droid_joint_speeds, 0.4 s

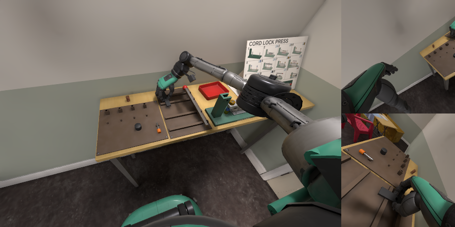R joints 78 31 -74 50 110 -73 -80, 611 -168 21, 0 1 -100, 2 100 1, 17, tips 15 29 124, 24 60 126, 6 61 125, -10 40 63, -21 39 57. L joints 94 101 -41 129 101 -91 32, 351 349 370, 0 0 -100, -100 0 0, 96, tips 15 12 123, 21 -106 124, 4 -106 125, -13 -107 122, -28 -104 102. Torso joints 221. Base. Head -18 42. Camera 144 -26 480, 60 -23 -77, -31 -95 5

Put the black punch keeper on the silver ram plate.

[0.08, 0.23, 0.06, 0.35, -0.03, -0.04, 0.31, 0.98, 0.001, 0.008, -0.004, -0.001, -0.006, -0.002, 0.001, -0.008, -0.001, 0.000, 0.000, -0.008, 0.000, 0.000, -0.006, 0.00, 0.00, 0.00, 0.00, 0.00, 0.00, 0.00, 0.00, 0.000, 0.000, 0.000, 0.000, 0.000, 0.000, 0.000, 0.000, 0.000, 0.000, 0.000, 0.000, 0.000, 0.000, 0.000, 0.000, 0.000, 0.000, 0.000, 0.00, 0.00]
